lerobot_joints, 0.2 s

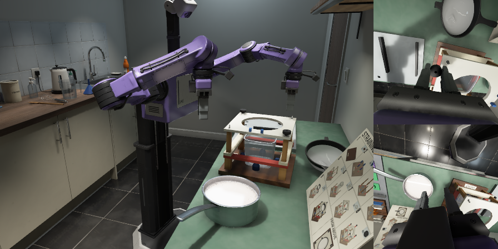R joints 119 76 89 113 49 146 -54, 410 -343 302, 0 0 -100, -58 82 0, 42. L joints 119 16 62 64 -23 -105 -96, 596 102 244, -1 0 -100, 19 -98 0, 28. Torso joints 764. Base. Camera 865 -1136 578, -52 79 -32, 84 54 -2
{"right_j1.pos": 119.0, "right_j2.pos": 76.0, "right_j3.pos": 89.0, "right_j4.pos": 112.9, "right_j5.pos": 49.2, "right_j6.pos": 146.0, "right_j7.pos": -53.6, "right_grip.pos": 44, "left_j1.pos": 119.2, "left_j2.pos": 15.7, "left_j3.pos": 61.8, "left_j4.pos": 64.2, "left_j5.pos": -23.3, "left_j6.pos": -105.0, "left_j7.pos": -95.9, "left_grip.pos": 30, "t1.pos": 764.4, "forward.pos": 0.0, "left.pos": 0.0, "turn_left.pos": 0.0}

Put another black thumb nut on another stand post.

{"right_j1.pos": 119.0, "right_j2.pos": 75.9, "right_j3.pos": 89.0, "right_j4.pos": 113.0, "right_j5.pos": 49.3, "right_j6.pos": 146.0, "right_j7.pos": -53.5, "right_grip.pos": 44, "left_j1.pos": 117.8, "left_j2.pos": 9.2, "left_j3.pos": 62.9, "left_j4.pos": 55.4, "left_j5.pos": -20.8, "left_j6.pos": -108.0, "left_j7.pos": -98.0, "left_grip.pos": 19, "t1.pos": 764.4, "forward.pos": 0.0, "left.pos": 0.0, "turn_left.pos": 0.0}
